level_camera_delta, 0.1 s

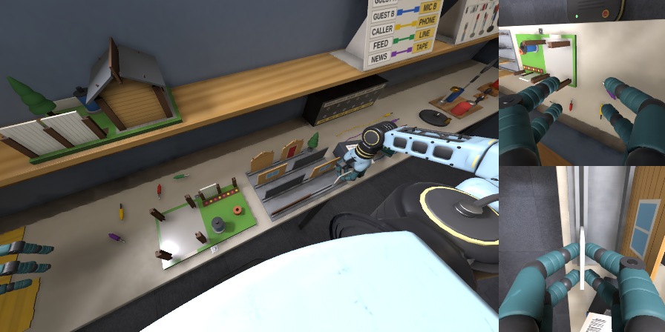R 389 569 365, 0 100 0, -44 0 90, 1, tips 19 -8 131, 19 9 131, -19 9 132, -19 -8 131. L -456 409 30, 45 87 22, -78 50 -38, 49, tips 19 33 131, 19 -33 131, -19 -33 131, -19 33 131. Base. Head -26 54. Camera 1411, 0 81 58, 100 0 0

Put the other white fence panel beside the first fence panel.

R500500500500500500499t500523486i500469479m500466477r500533478 L500500500500500500501t500500500i500500500r500500500 B500500500
